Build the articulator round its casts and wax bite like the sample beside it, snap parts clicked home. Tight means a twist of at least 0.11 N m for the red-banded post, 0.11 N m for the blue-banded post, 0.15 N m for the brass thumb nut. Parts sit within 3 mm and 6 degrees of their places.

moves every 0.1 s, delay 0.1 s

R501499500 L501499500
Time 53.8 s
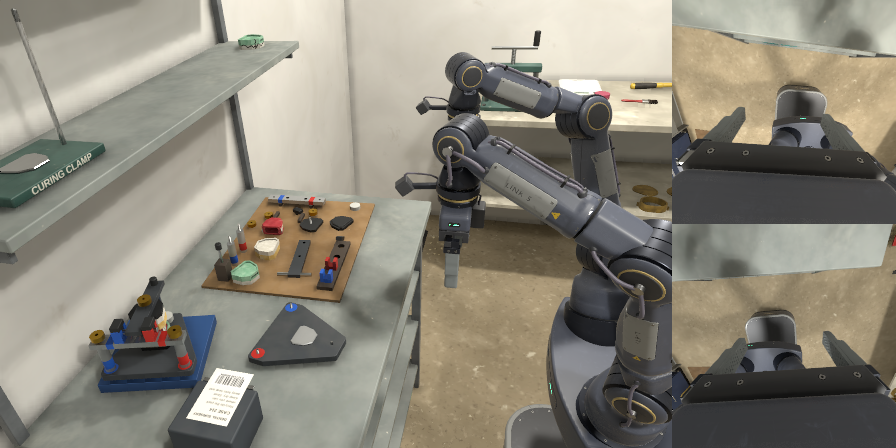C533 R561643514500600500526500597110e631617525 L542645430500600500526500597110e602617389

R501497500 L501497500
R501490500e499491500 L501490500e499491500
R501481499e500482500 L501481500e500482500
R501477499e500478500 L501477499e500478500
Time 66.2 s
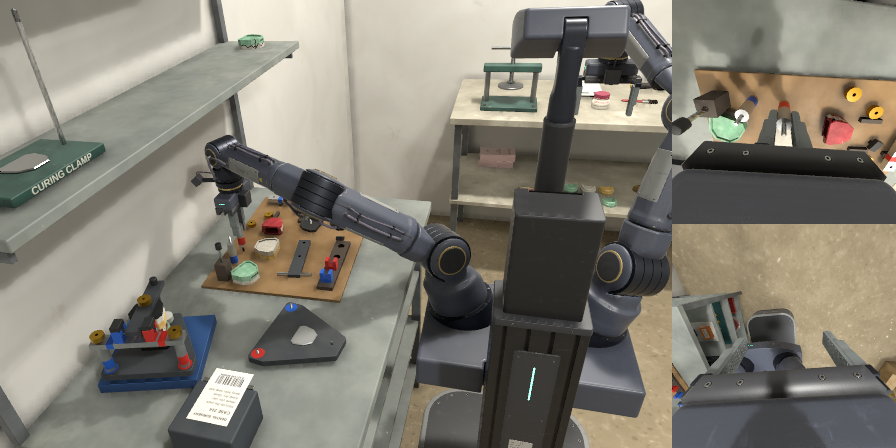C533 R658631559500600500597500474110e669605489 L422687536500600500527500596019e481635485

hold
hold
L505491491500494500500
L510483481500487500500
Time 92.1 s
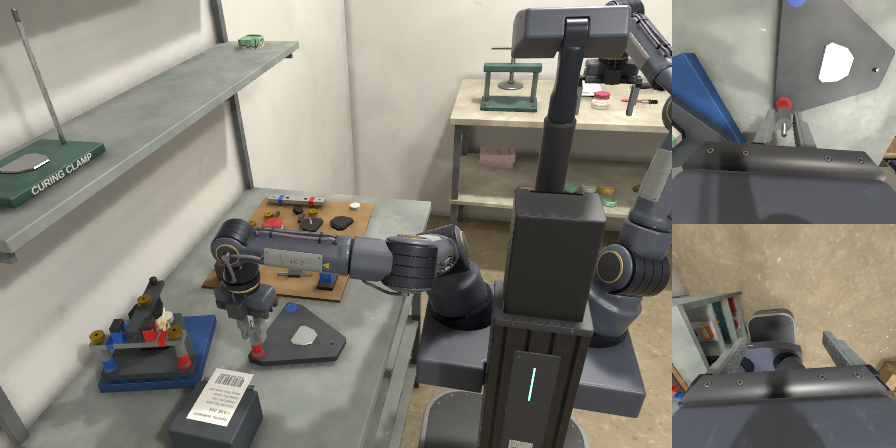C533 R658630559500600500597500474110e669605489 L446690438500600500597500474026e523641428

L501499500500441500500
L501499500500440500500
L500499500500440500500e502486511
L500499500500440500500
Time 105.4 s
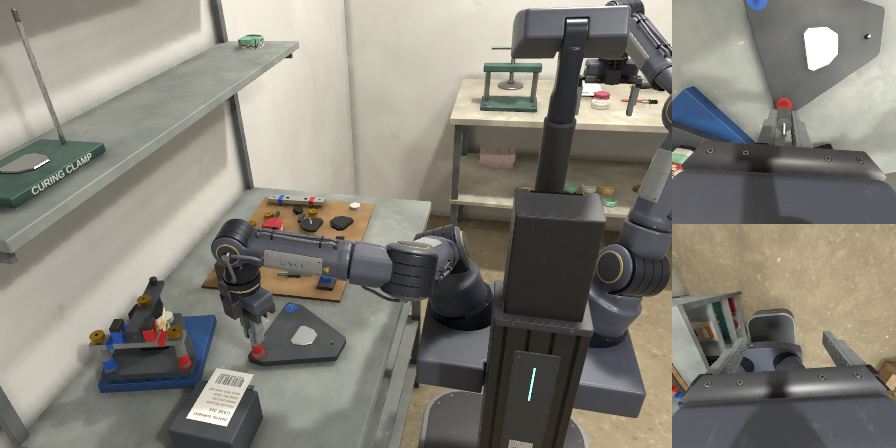C533 R658630559500600500597500474110e669605489 L446690438500600500576500435024e522643426

hold
L501497500
L503485502500498500500
L507474508500494500514
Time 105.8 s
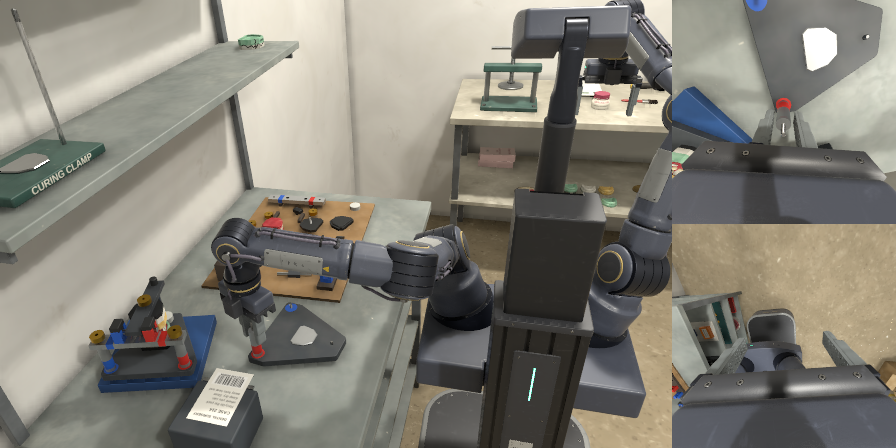C533 R658630559500600500597500474110e669605489 L446689438500600500576500435028e522643426

L515470521500488500500e513475512
L521472536500483500500e519466518
L518477548500477500500e514465523
L511481557501471500500
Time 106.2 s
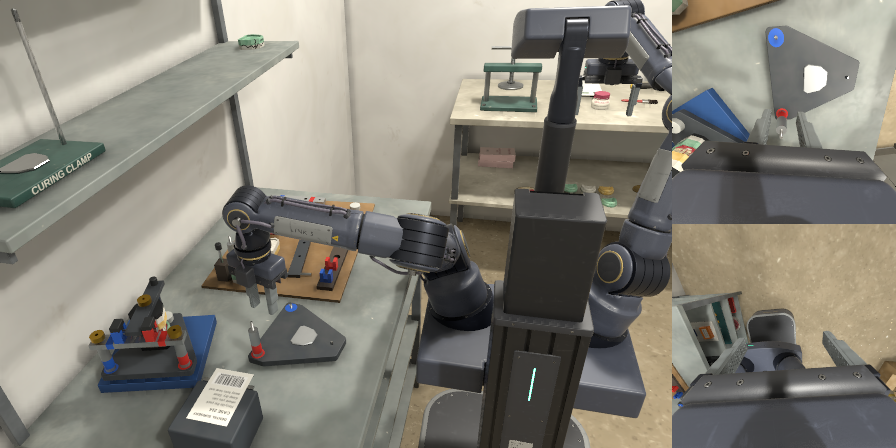C533 R658630559500600500597500474110e669605489 L452677449500600500588500452042e527633432

L501486560501468500500
L492489562500465500500
L484493560500464499500
L478495560501463500500
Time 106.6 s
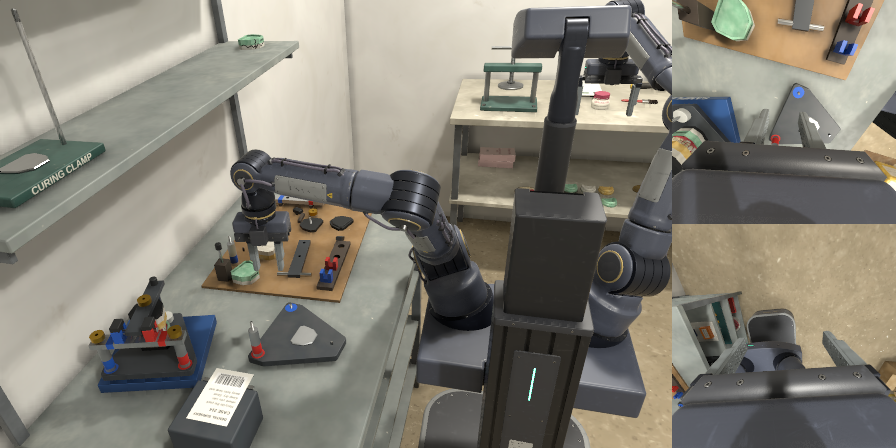C533 R658631559500600500597500474110e669605489 L451672475500600499600500499042e525620446

L473498558501463500500e470488547
L470500555501465500500e465498543
L468501549500469500500e464505538
L468503544500472501500e463511533
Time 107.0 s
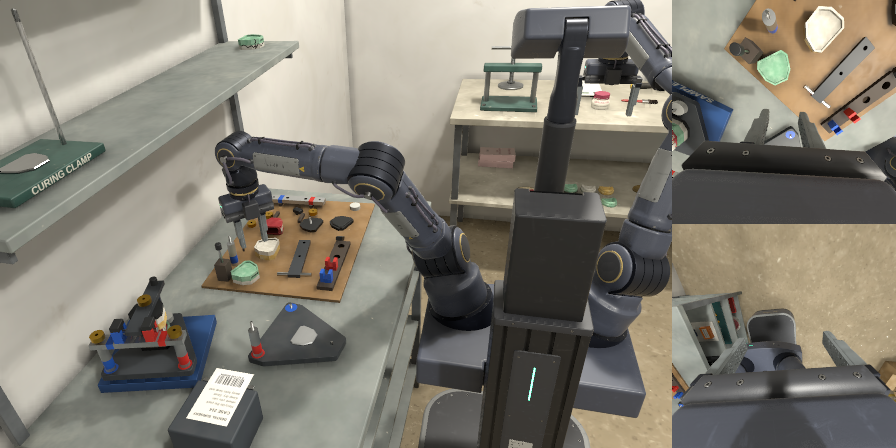C533 R658631559500600500597500474110e669605489 L438671499501600500587499549042e511614466

L468506541500475501500
L466509540501477501500
L470513532500482500500
L477518524500486500500e473522521
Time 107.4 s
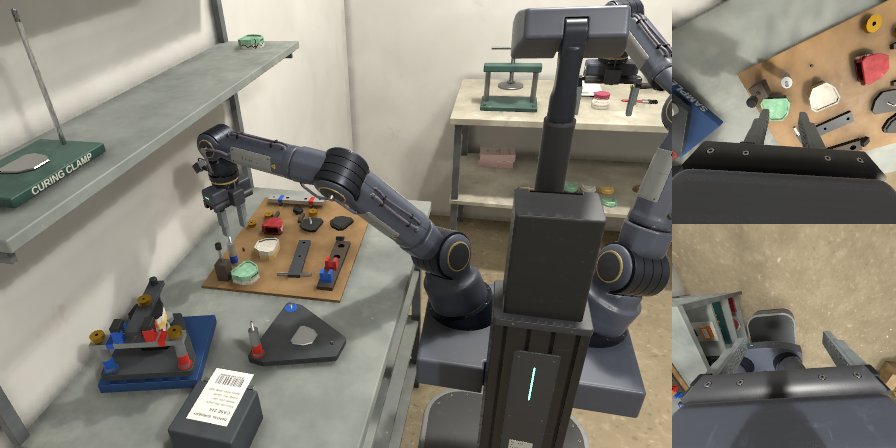C533 R658631559500600500597500474110e669605489 L424674517500600500564500577042e495622478

L487518513500492501500
L496514504
L500509499
L500506498
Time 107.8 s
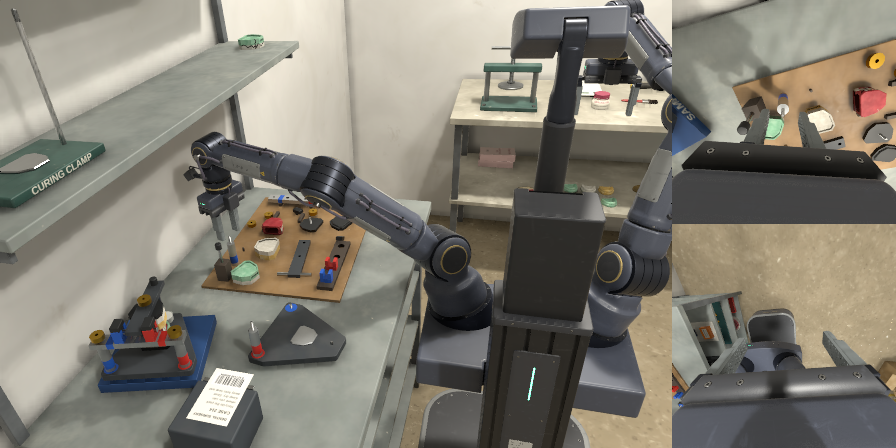C533 R658631559500600500597500474110e669605489 L419681522500600500556500583042e487628484

hold
L501501499
L501500499
hold
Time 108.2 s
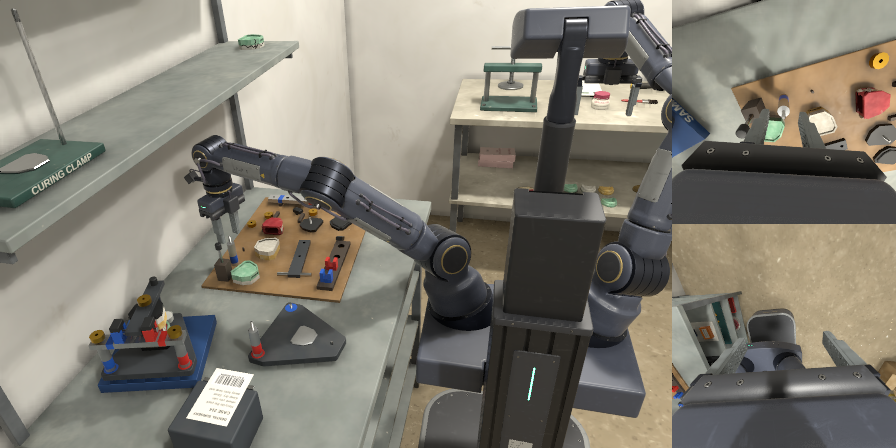C533 R658631559500600500597500474110e669605489 L419682521500600500556500583042e487628483

hold
L501510499500500500490
L502520499
L501522499
L501518500
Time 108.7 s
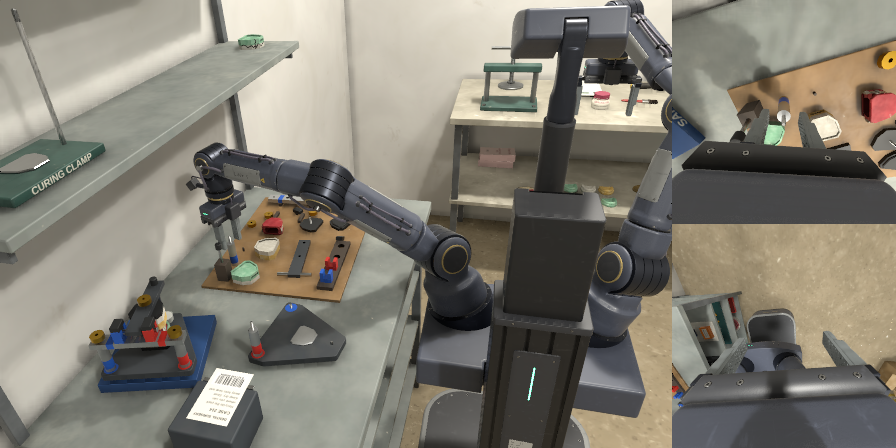C533 R658631559500600500597500474110e669605489 L419688521500600500556500583042e486629482

L501511499
L501504499
hold
hold
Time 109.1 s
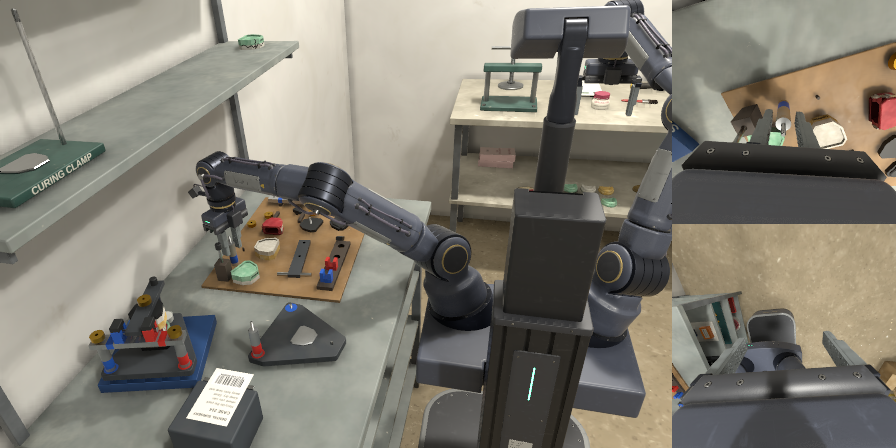C533 R658631559500600500597500474110e669605489 L419692521500600500556500583032e486630481

L500499499500500500478
hold
hold
hold
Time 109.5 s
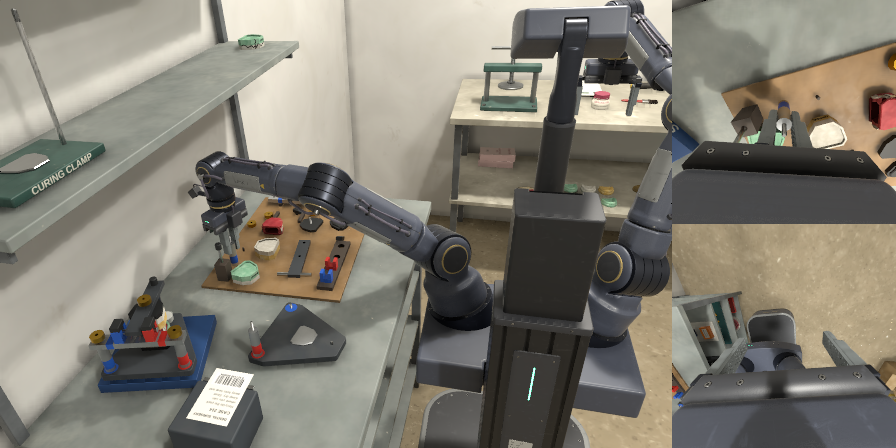C533 R658631559500600500597500474110e669605489 L419692521500600500556500583019e486630481

hold
L501495499
L501490499
L501484500
L501483500
L501488500
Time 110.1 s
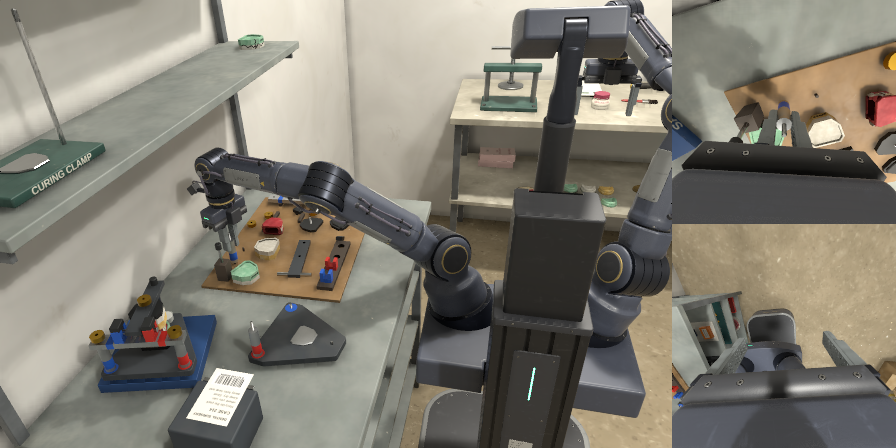C533 R658631559500600500597500474110e669605489 L419689521500600500556500583019e486629481

L501495499
hold
hold
hold
L503486496500491500500
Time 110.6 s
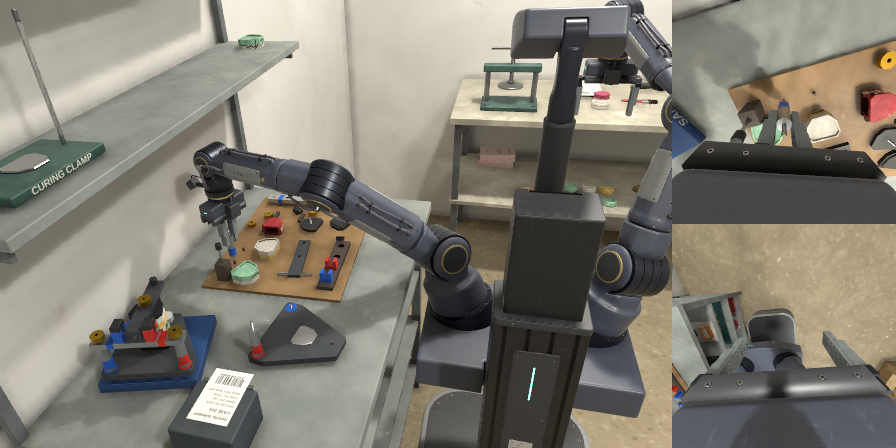C533 R658631559500600500597500474110e669605489 L419686521500600500556500583019e486629482

L506475492500481500500
L512473486500473500500
L515479481501468500500
L517484479501465500500e525477499
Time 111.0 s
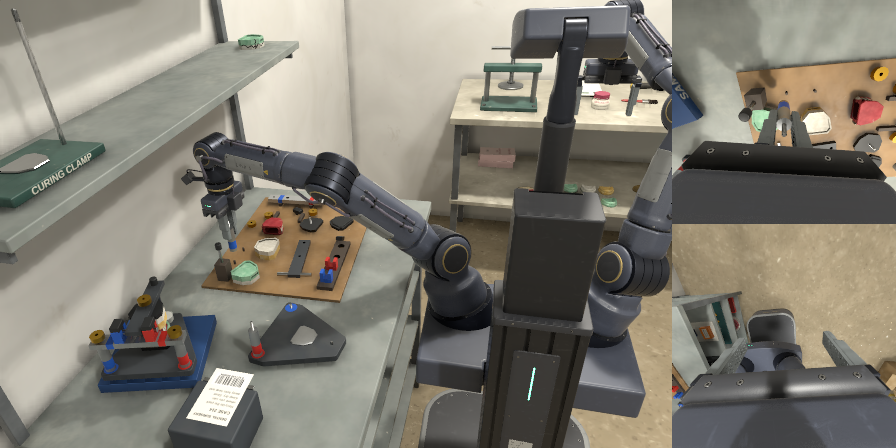C533 R658631559500600500597500474110e669605489 L421679518500600500534500594019e491624482

L517488479500464499500e526478503
L516492481500465499500
L515494481500465500500
L516496480500465500500
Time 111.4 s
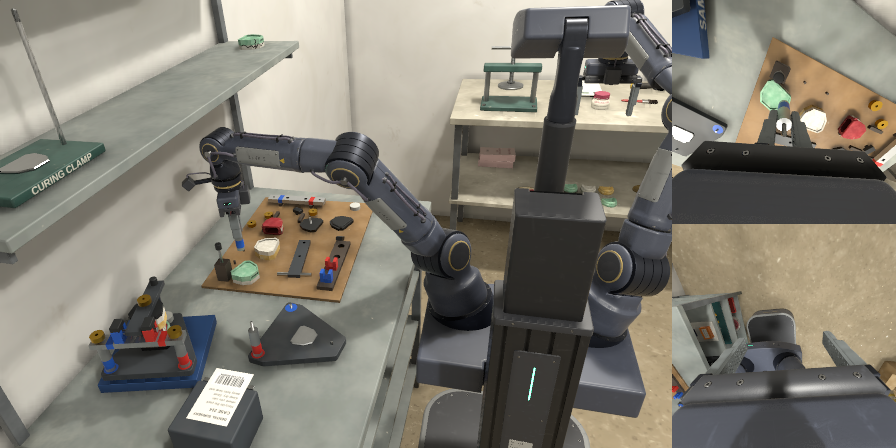C533 R658631559500600500597500474110e669605489 L428674510500600500482500598019e502615483

L515497481500465500500
L515497481500464500500
L515497482500465500500
L515498482500465499500
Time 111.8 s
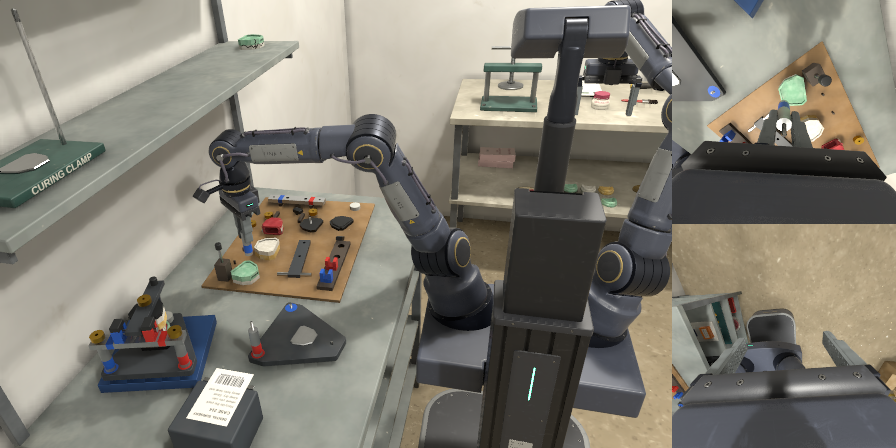C533 R658631559500600500597500474110e669605489 L435672502500600500435500576019e512608488

L514499482500465499500
L514500482500466500500
L514500483500466500500
L514500482500466500500
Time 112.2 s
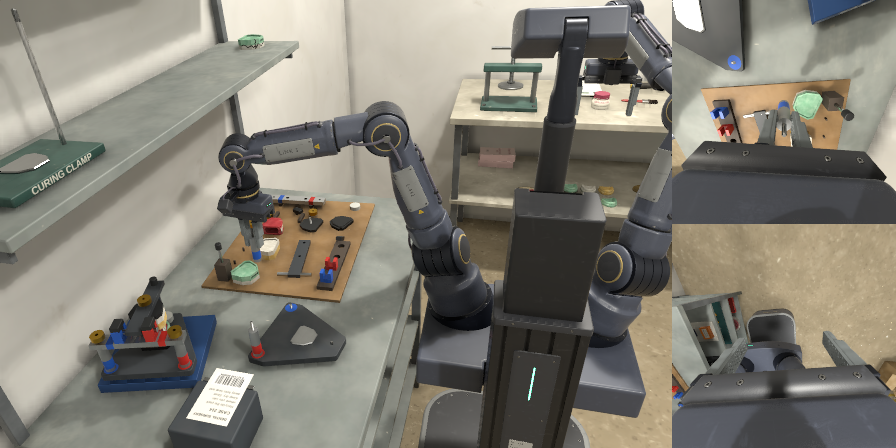C533 R658631559500600500597500474110e669605489 L441672495500600500405500532019e519605497

L514501481500466500500
L515502481500465500500
L516503481500465499500e506501516
L516504480500465499500e504502516
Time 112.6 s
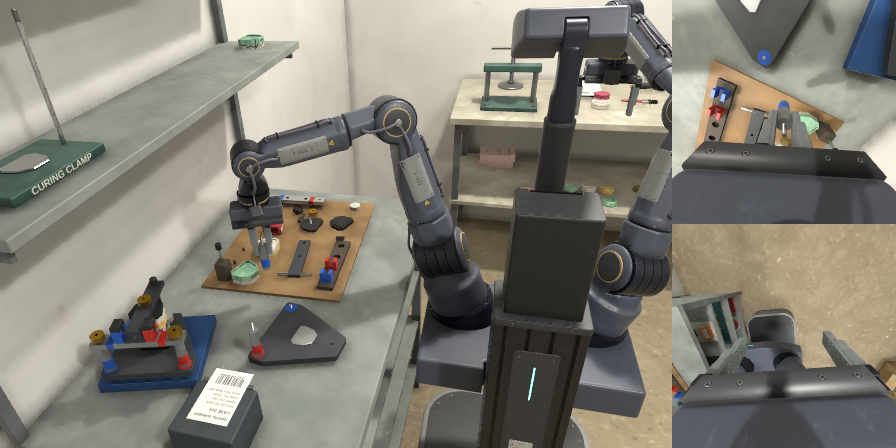C533 R658631559500600500597500474110e669605489 L447673488500600500402500480019e522605508

L516505480500466500500e502503518
L517506478499465500500
L518509477499466500500
L517514478500469500500
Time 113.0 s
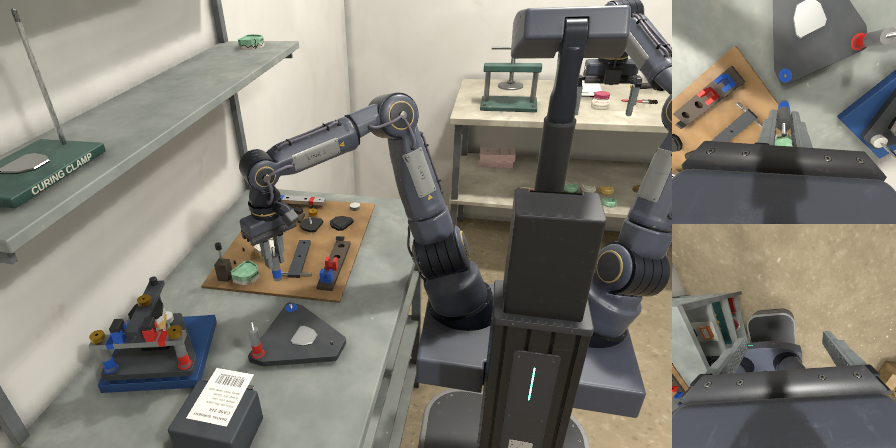C533 R658631559500600500597500474110e669605489 L455676479500600500426500433019e523606515

L515517482500474500500
L508516490500485500500
L503513496
L501508499
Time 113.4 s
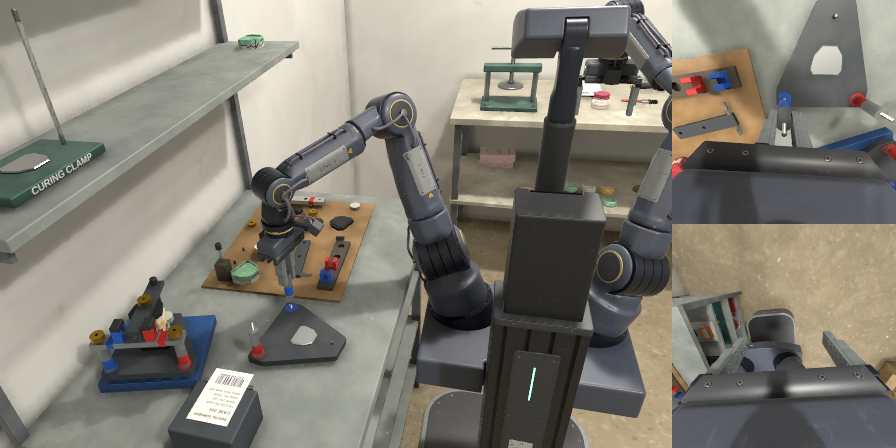C533 R658631559500600500597500474110e669605489 L460683472500600500456500410019e522606517

L501504499
L500502499
hold
hold
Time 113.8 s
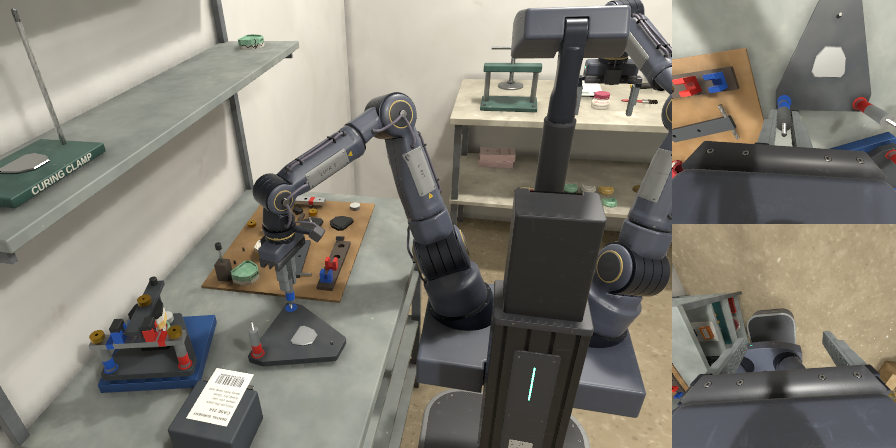C533 R658631559500600500597500474110e669605489 L461685472500600500456500410019e522606515

hold
hold
L500500500
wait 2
L501499499
hold
L501500499
L500503499
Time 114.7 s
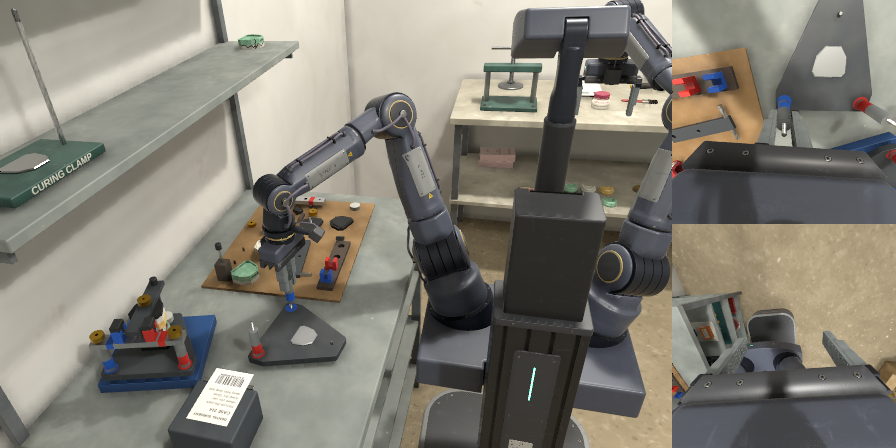C533 R658631559500600500597500474110e669605489 L461685472500600500455500410019e522606515

L500505500
L500505500
L501505499
L501505499
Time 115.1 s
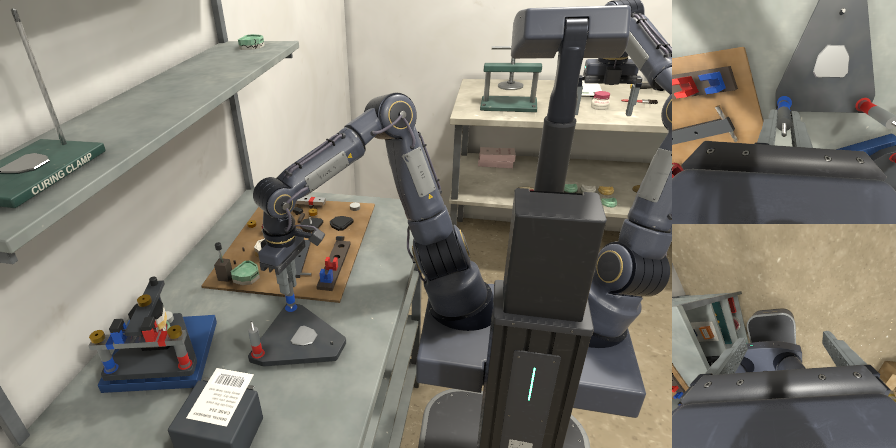C533 R658631559500600500597500474110e669605489 L460688472500600500455500410019e522606515

L501505500
L501503500
hold
hold
L500501499500522500500
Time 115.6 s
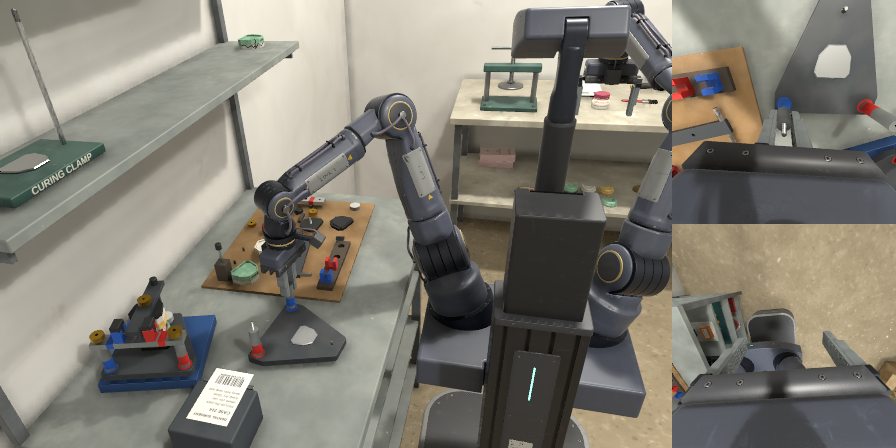C533 R658631559500600500597500474110e669605489 L460689472500600500455500410019e522606514

L500501499500545500500
L500501499501554500500
L500501499500556500500
L500501499500556500500
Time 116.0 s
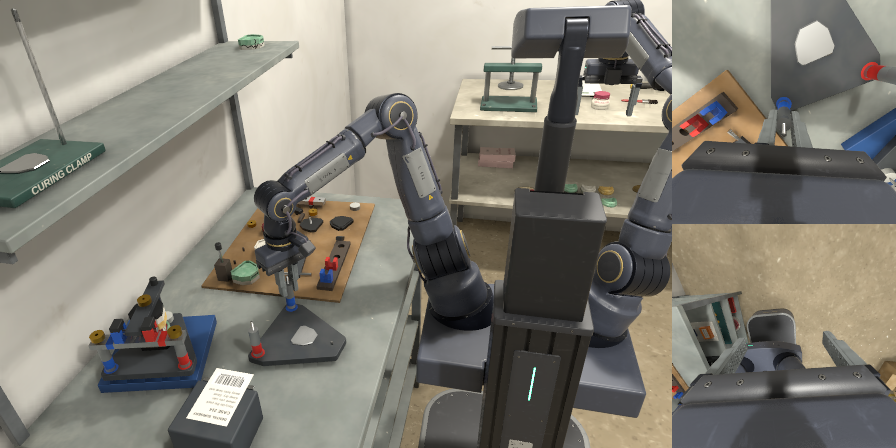C533 R658631559500600500597500474110e669605489 L460689472500600500417500444019e522605513

L500501499500556500500
L500501499500557500500
L500501499500555500500
L500501499500557500500e499501501
